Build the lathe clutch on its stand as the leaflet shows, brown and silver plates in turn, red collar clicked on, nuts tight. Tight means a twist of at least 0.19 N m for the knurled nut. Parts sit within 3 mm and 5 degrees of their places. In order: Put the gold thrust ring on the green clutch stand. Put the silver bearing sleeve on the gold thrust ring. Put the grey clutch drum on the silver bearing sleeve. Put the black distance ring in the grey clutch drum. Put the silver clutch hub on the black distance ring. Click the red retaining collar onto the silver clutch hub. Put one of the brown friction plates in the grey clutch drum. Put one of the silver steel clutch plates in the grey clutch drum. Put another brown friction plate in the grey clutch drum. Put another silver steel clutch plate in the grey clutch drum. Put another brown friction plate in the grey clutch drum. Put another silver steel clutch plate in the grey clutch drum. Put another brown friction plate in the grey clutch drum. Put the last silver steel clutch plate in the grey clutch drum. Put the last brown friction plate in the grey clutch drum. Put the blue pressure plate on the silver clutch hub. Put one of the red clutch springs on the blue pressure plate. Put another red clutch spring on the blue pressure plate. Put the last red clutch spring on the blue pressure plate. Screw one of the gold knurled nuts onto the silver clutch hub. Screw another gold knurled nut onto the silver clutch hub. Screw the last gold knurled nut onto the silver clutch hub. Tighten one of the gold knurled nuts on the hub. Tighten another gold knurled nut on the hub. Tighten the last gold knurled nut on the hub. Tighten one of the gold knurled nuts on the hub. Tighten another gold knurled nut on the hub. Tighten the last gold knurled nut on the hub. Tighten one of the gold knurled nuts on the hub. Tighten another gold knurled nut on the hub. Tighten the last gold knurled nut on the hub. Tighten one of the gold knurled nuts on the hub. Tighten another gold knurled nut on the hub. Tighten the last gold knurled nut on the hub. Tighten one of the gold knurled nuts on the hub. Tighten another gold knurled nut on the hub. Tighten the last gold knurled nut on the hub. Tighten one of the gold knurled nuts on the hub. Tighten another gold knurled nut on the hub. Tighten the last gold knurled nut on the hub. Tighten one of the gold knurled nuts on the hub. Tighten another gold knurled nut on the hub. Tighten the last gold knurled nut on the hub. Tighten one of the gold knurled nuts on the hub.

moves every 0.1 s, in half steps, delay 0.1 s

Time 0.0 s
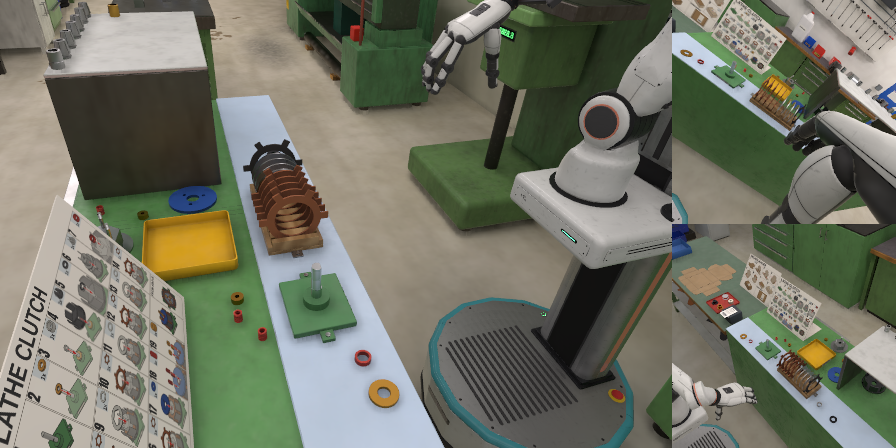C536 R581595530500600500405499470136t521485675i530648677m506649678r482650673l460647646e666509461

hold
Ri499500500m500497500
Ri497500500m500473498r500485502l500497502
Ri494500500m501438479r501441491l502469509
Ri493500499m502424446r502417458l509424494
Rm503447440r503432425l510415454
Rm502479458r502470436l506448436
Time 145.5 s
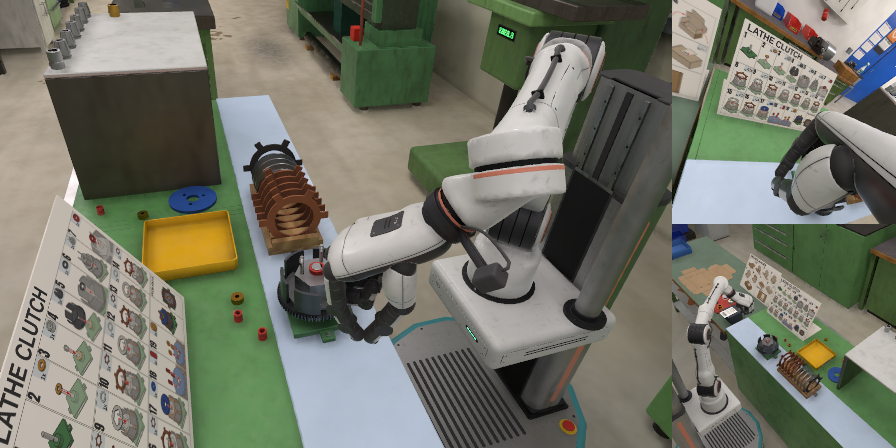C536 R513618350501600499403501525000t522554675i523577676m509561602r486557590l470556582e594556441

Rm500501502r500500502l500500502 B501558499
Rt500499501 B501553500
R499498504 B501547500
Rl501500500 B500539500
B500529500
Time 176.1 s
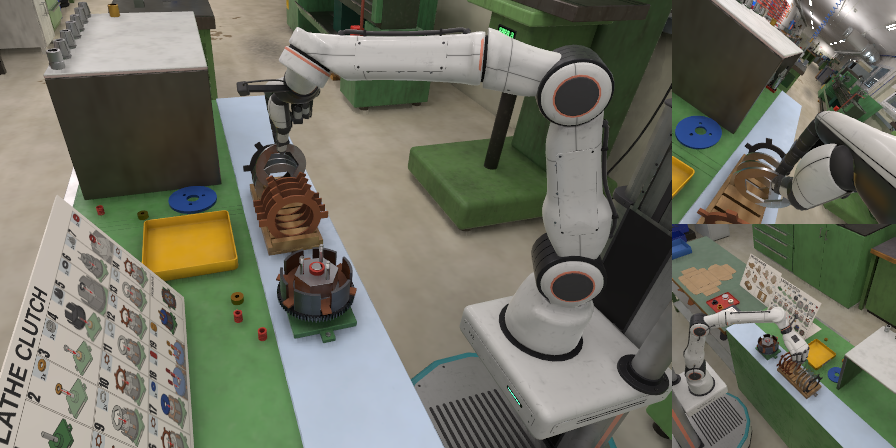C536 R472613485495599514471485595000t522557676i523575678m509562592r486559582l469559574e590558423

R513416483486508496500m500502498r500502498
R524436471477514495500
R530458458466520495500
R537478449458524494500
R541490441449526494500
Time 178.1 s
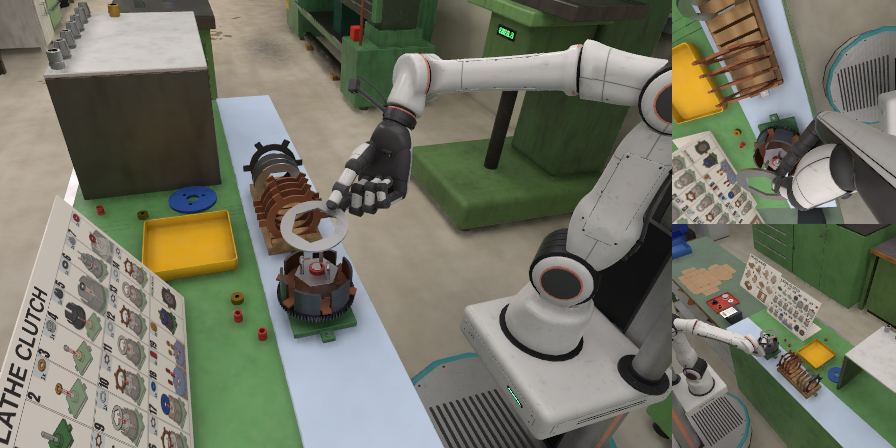C536 R503618423438517423514598510000t521557676i523575678m509564589r486560579l469559572e626556410

R512558479486512496500
R507552491496506495500
R503542497502502493500
R502528499
R502518499503500497500t506534485r499501500
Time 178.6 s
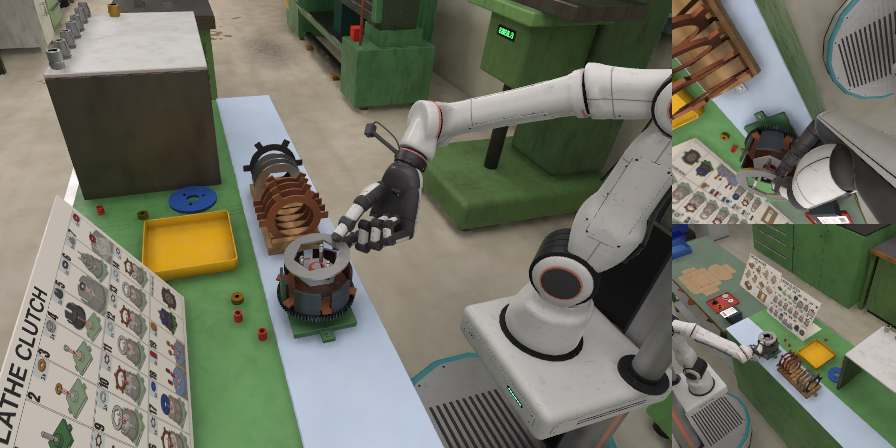C536 R506632418430509429517599497000t521557676i523575678m509564589r486560579l469559572e628556408

hold
hold
hold
R498504501503500503500
R496510501504500505500
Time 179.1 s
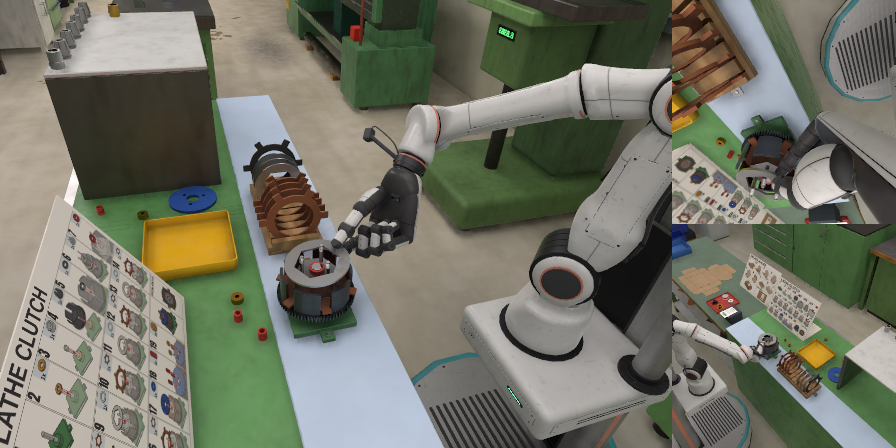C536 R506635418431512429518598498000t521557676i523575678m509564589r485561580l469559572e628556409

R497510499
R499508498501500502500
R500506500
R500508500
R500508500
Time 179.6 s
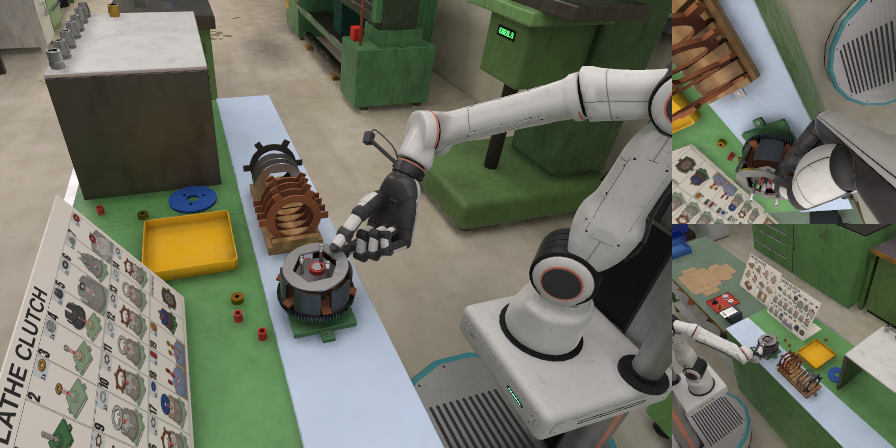C536 R505637418430511429516599501000t521557676i523575678m509564589r485561580l469559572e628556409

R501506497
R499506498
R499506498
R503504501
R503500503
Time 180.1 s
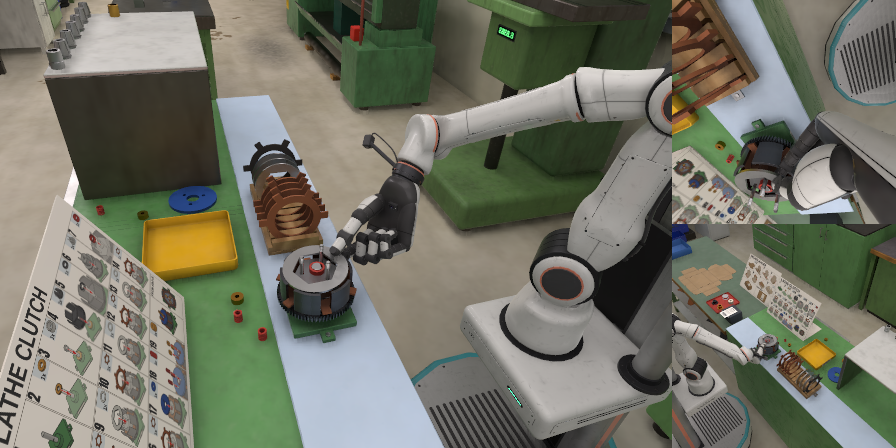C536 R505639418430511429516599500000t521557676i523575678m509564589r485561580l469559572e627556410

hold
R503498501
R502500499505500496500
R502502499509500490500t507535484i507466483
R500504500513500487500
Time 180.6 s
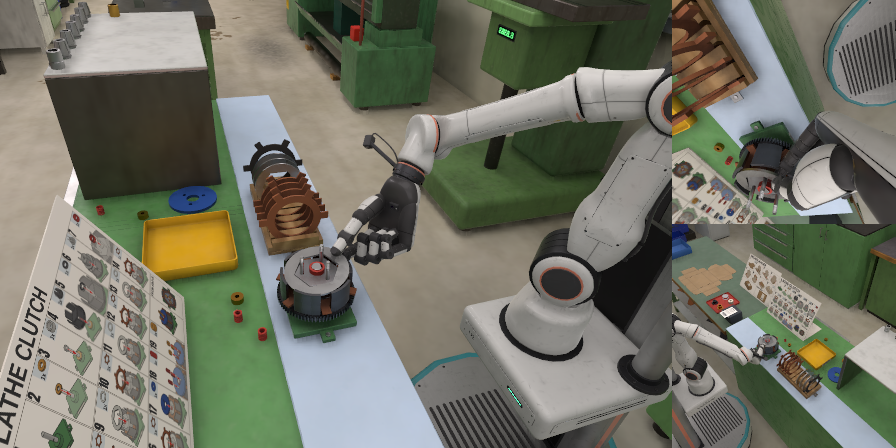C536 R506640419431513429517599502000t521557676i523575678m509564589r485561580l469559572e627556409

R500506500514500487500
R500506500516500486500
R499506498516500484500
R499506498516500486500
R499506498514500487500
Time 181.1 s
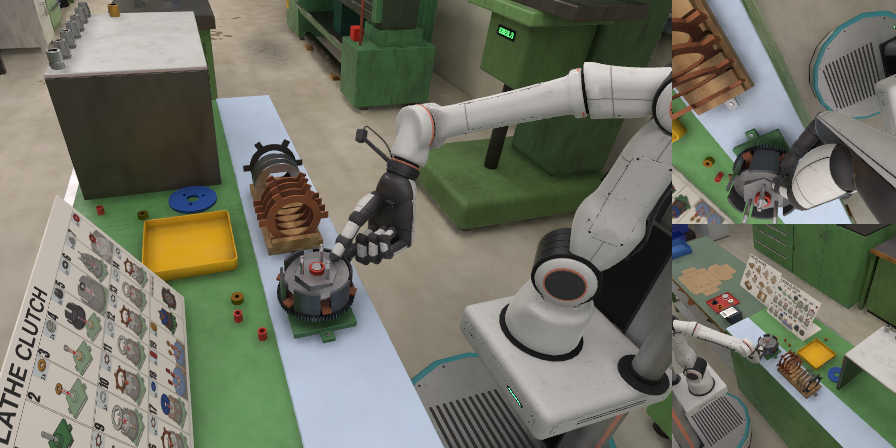C536 R506642419433532433530594515000t522557676i523575678m509564589r485561580l469559572e629556411

R500504500
R500502500503500497500
hold
hold
Rt505526490i505474489
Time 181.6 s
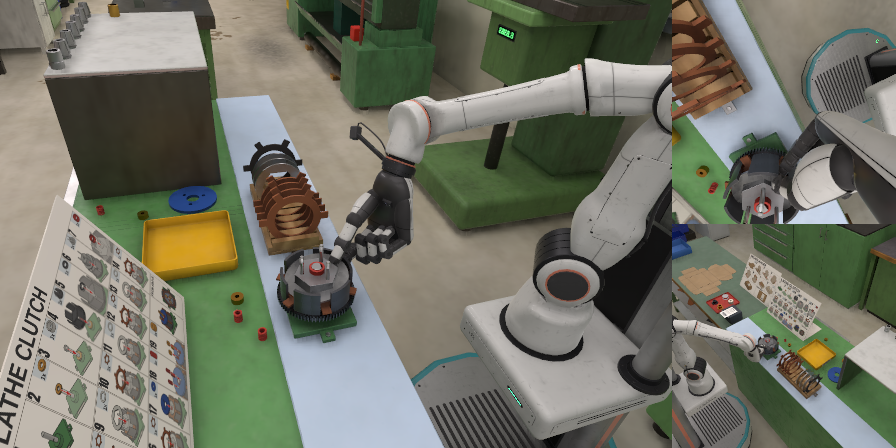C536 R505643419435540435536591521000t521557676i523575678m509564589r485561580l469559572e629556411

Rt502509497i502491497
R502502499t500499500i500501500
R502500499t500499500i500501500
R503496501t500498500i499501500
R503496503t500498500i499502500
R506496506t500495500i499506499m500499502r500499502l500499502
R510496509i499507499m500501505r500500505
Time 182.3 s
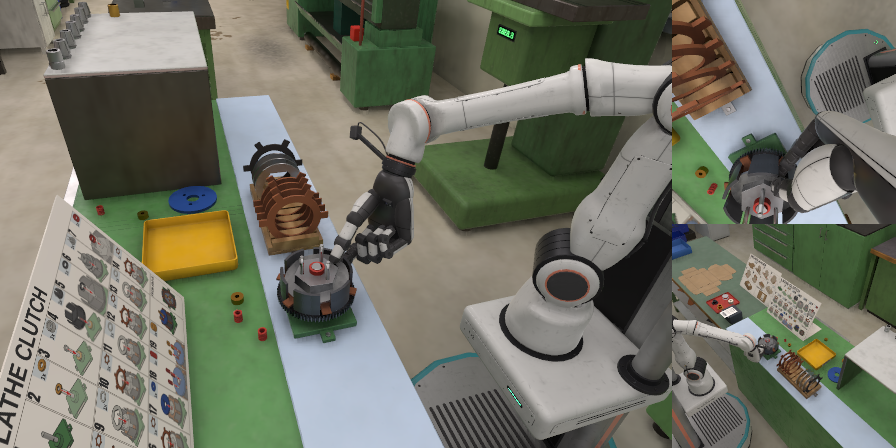C536 R506643419436541435536591522000t521554676i523578679m509564589r485561580l469559572e629556411

R512498511i499507499m500499507r500498505l501497507
R513498513i499506500m500498511r500497509l501499504
R514496516r500498507l502497505
R517494518m499500503r500499507l501498504
R510496511i500501501m499500503r500500503l501498504
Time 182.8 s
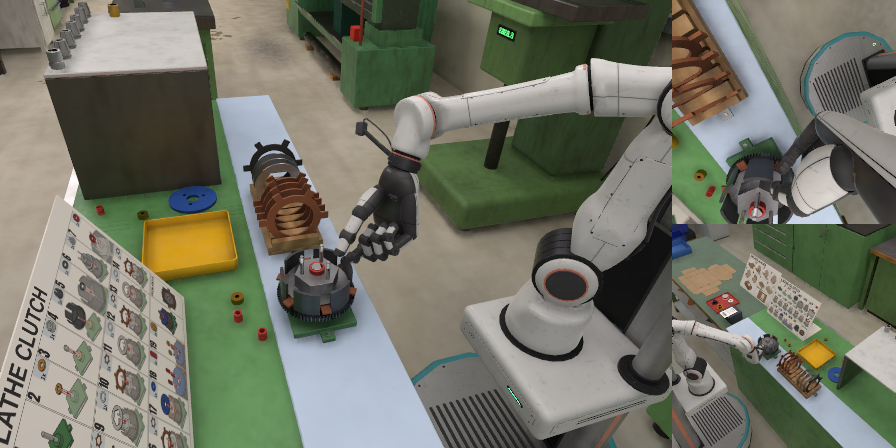C536 R509642422436541435536591522003t521550676i522585677m509562601r486557590l469556579e630556410

R503498503i500498500r500500502
Ri500497500m500500503r500500501l501501502
Ri500497500m500500502
R500498500l500501502
R502494506
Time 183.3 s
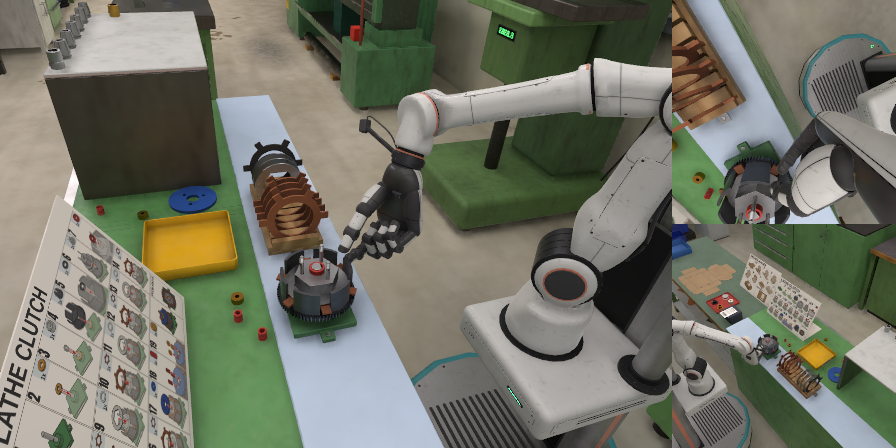C536 R510642424436541435536591522002t521550676i522584678m509562605r486557594l470555584e631556409

R506488513504498501500
R505476520513492502500
R500466525525488504500
R493460528538482506500
R486456528547478507500
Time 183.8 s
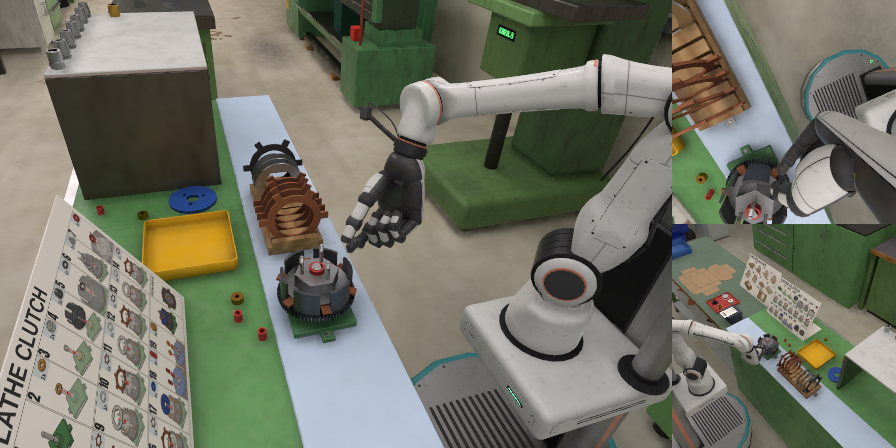C536 R512637428438547437533588533002t521550676i522583678m509562605r486557594l470555585e633557408

R481454530551478508500
R479454531554476509500
R478454529556476508500
R480458528554478509500
R479462531554476509500
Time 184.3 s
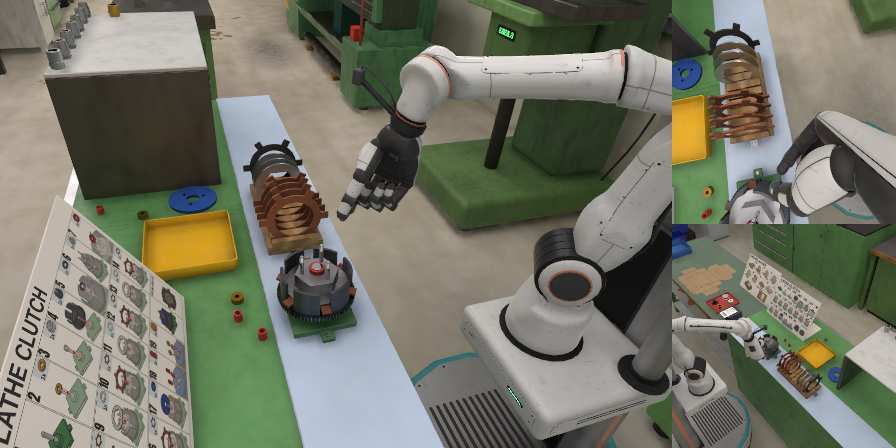C536 R508626437447570452516563576002t521550676i522583678m509562605r486557594l470555585e639558410

R479466531554476509500
R477472531554476509500
R478478533556476508500
R478492535551478508500
R476500534547478507500
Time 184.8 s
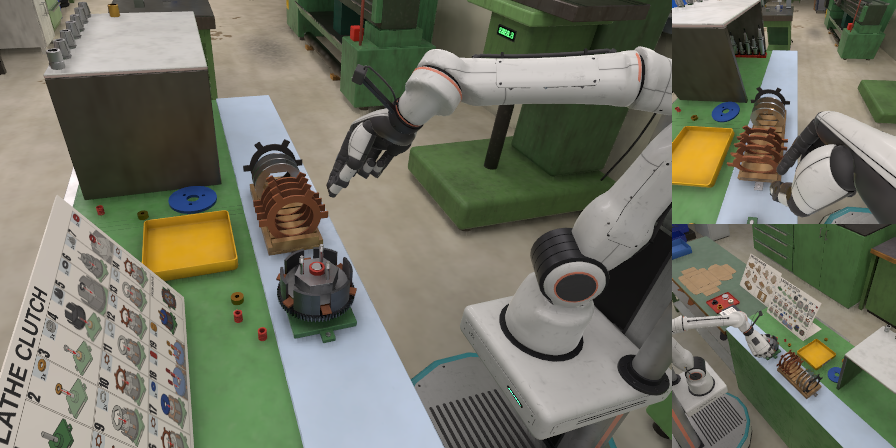C536 R502619448450584481492517598002t521550676i522583678m509562605r486557594l470555585e643559413

R475514526536484507500
R476522517525490504500
R482524508513496502500
R488520502
R496512499501500502500
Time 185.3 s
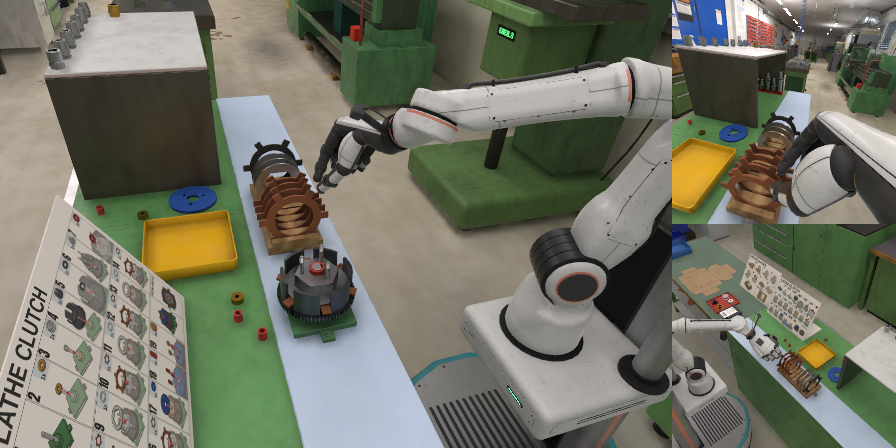C536 R496622455449586499478487597002t521550676i522583678m509562605r486557594l470555585e641559414

hold
hold
hold
R494504502t501499500i500501500
R490510501
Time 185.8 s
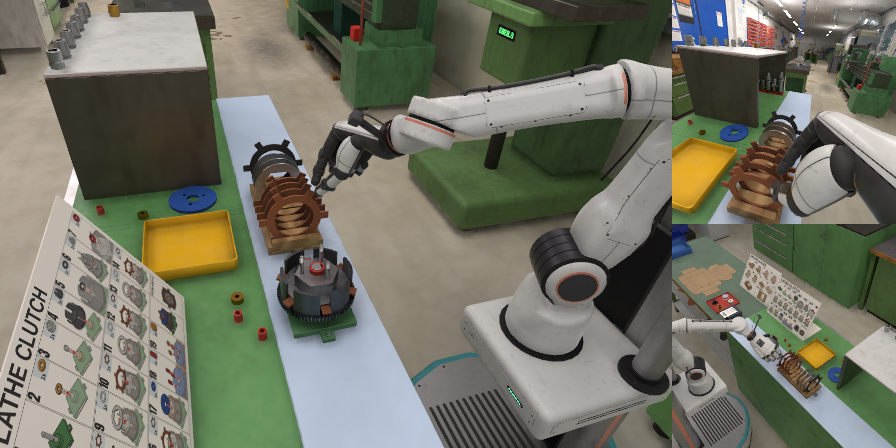C536 R495623455448585500478487597002t521549676i522583678m509562605r486557594l470555585e641558415

R489514499t500499500
R489516499
R492514501
R494512500
R496508499
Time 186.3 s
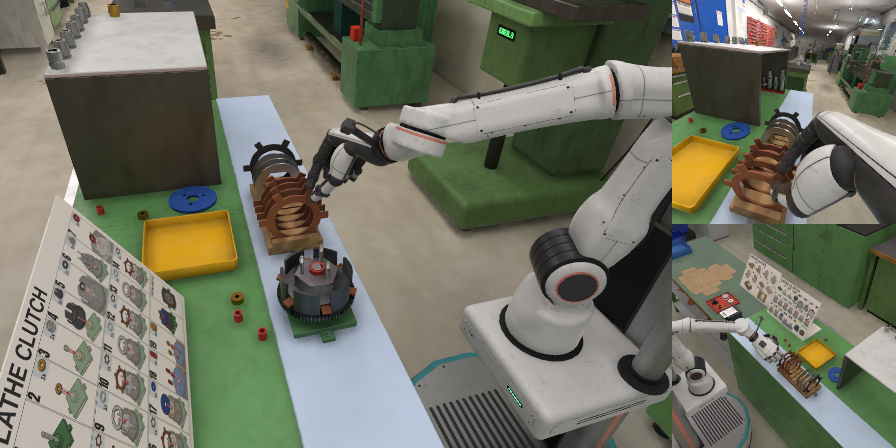C536 R492627456448585500478487597003t521549676i523584678m509562606r486557594l470555585e637557415

R496504501t500502500i500498500
R499500503t500504500i500496500
R499498504t500504500i500496500
R499498504t500504500i500495500
Rt500504500i501496500
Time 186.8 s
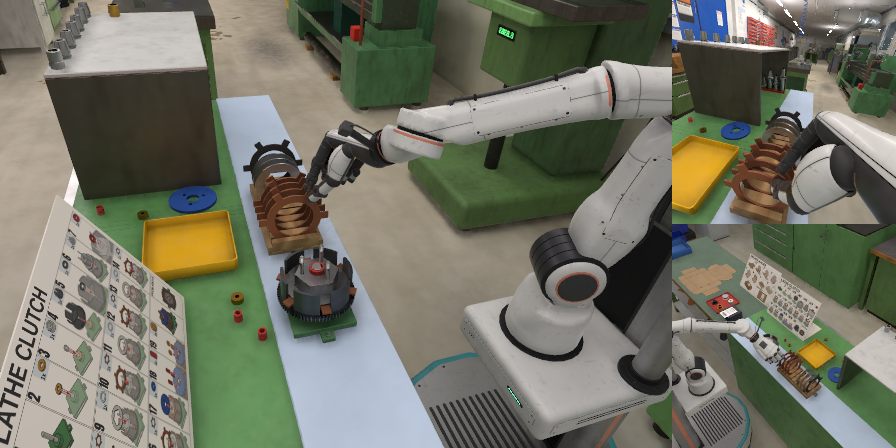C536 R491628456448585500478487597000t521552676i523580678m509562606r486557594l470555585e636557415

Rt500504500i501495500
Rt500504500i501495500
Rt501511496i502488495m500500498r500500498l501500498
Rt502523491i504476489m500499495r500500496l501500496
Rt504534484i506467482r500500496
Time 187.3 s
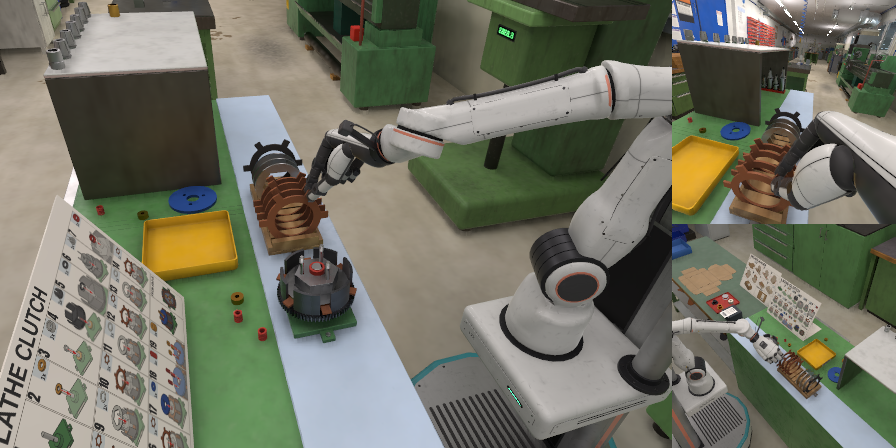C536 R491628456448585500478487597000t522556676i524576678m509562604r486557593l470555584e636557415

R500492500i506468484m500500495r500500496l501501496
R500482500i506467484m500500495r500500496l501501496
R502468499t504532486r500501496
R502458499498500501500m500500496r500501496l500501497
R502450499490504501500i506466483m500500496r500501496l500501497
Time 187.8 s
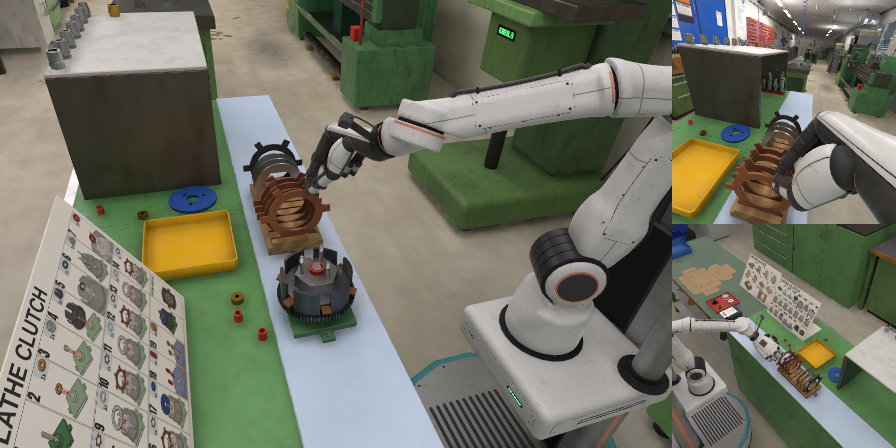C536 R491624456448585500478487597000t522557676i524576678m509561597r486557586l470557578e637557415

R503448497481508500500
R504454492466512501500m500500496r500501496l500501497
R504466488454516501500
R504472486448516501500t506532486m500501497r499502498l500501498
R506476485444518503500
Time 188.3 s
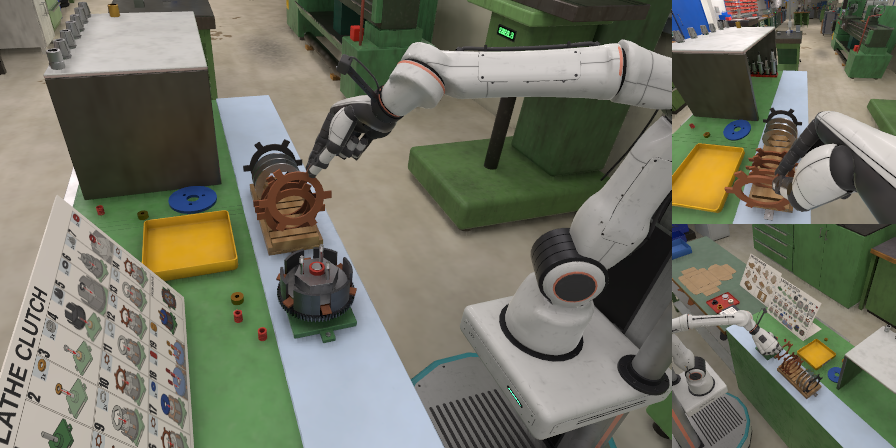C536 R492612453446582480489516598000t520557675i523575678m509562591r486559581l469558573e636557414

R509482482443516501500m500502498r499502499l500501499
R510486480441516501500
R514490478441514501500
R517496475441514501500
R519506470441512499500
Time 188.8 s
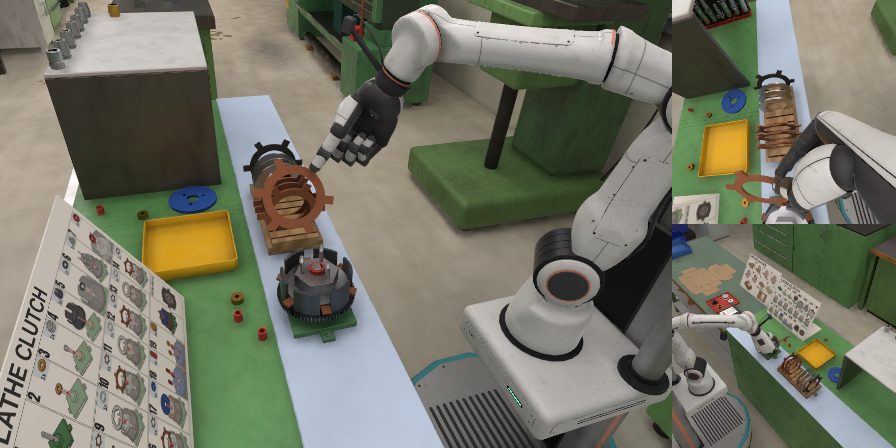C536 R495607445439561449502565576000t520557675i523575678m509564589r485560580l469560572e632556411

R522514467441510499500
R527526463440508498500
R534538457440506498500
R536552452439506496500
R537560449441504495500
